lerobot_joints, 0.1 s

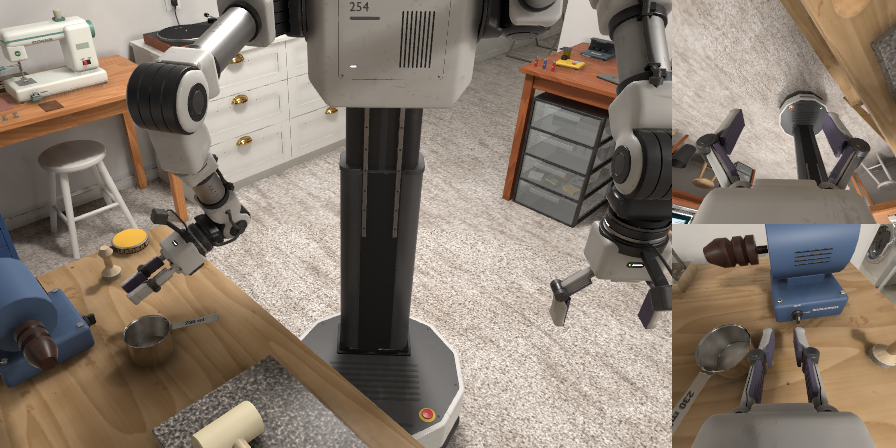R joints 88 13 117 -145 -91 19, 440 -466 76, 57 -72 -39, -79 -62 -1, 25. L joints 119 0 68 0 -51 0, 680 247 260, 0 0 -100, 0 -100 0, 96. Torso joints 845. Camera 1194 -53 743, -83 -4 -56, -5 100 0
{"right_j1.pos": 87.6, "right_j2.pos": 13.2, "right_j3.pos": 117.3, "right_j4.pos": -145.5, "right_j5.pos": -90.9, "right_j6.pos": 18.9, "right_grip.pos": 26, "left_j1.pos": 119.4, "left_j2.pos": 0.0, "left_j3.pos": 68.4, "left_j4.pos": 0.0, "left_j5.pos": -50.8, "left_j6.pos": 0.0, "left_grip.pos": 100, "t1.pos": 844.9}

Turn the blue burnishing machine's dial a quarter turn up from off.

{"right_j1.pos": 81.8, "right_j2.pos": 18.5, "right_j3.pos": 111.2, "right_j4.pos": -151.1, "right_j5.pos": -94.2, "right_j6.pos": 16.9, "right_grip.pos": 26, "left_j1.pos": 119.3, "left_j2.pos": 0.0, "left_j3.pos": 68.3, "left_j4.pos": 0.0, "left_j5.pos": -50.9, "left_j6.pos": 0.0, "left_grip.pos": 100, "t1.pos": 845.1}
